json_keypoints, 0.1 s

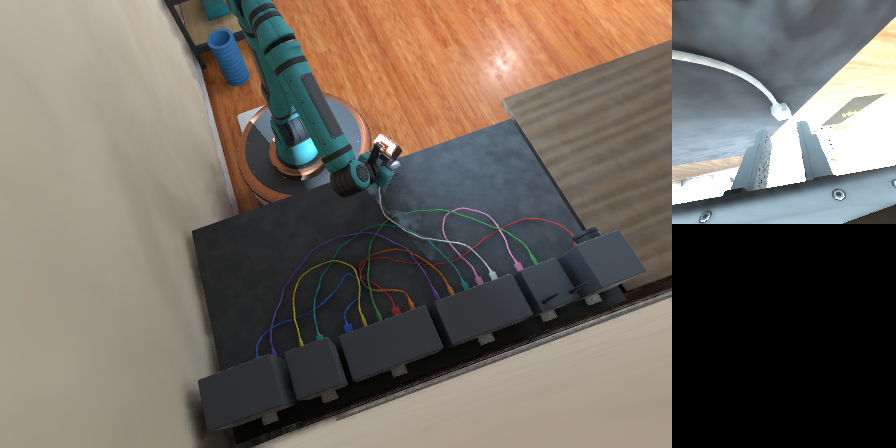R 354 373 35, -57 51 -65, -67 -74 0, 28. Camera 1003 342 1133, -38 -11 -92, -3 99 -11
{"arm": {"points": [421.7, 311.8, 112.9, 369.6, 390.9, 35.5, 337.5, 355.4, 35.5]}}

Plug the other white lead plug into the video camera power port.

{"arm": {"points": [424.5, 318.1, 96.5, 366.9, 393.3, 19.0, 337.4, 355.6, 19.1]}}
